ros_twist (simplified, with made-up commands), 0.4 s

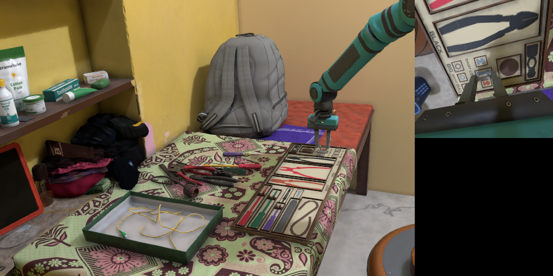R 176 -619 42, -1 0 -100, 78 -63 0, 32. Base. Camera 931 830 725, -18 -91 -36, -97 23 -8

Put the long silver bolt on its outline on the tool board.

twist: {linear: {x: 0.000, y: -0.001, z: -0.025}, angular: {x: 0.02, y: -0.01, z: 0.00}}
gripper: {position: 0.029}
cmd_vel: {linear: {x: 0.000, y: 0.000}, angular: {z: 0.000}}
